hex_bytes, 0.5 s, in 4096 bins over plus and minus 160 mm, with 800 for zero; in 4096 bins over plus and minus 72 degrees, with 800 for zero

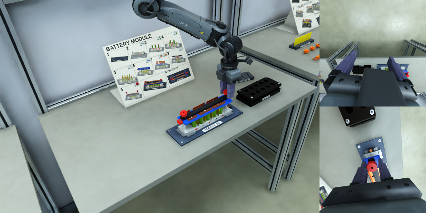R 237 640 939, 0 100 -1, 46 -1 -89, 34. L 498 418 695, 0 100 0, -94 0 -35, 94. Base. Camera 747, -5 59 80, 100 8 0

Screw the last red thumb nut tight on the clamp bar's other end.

80B7FE8038038011ADA49800800800800800800000800800800
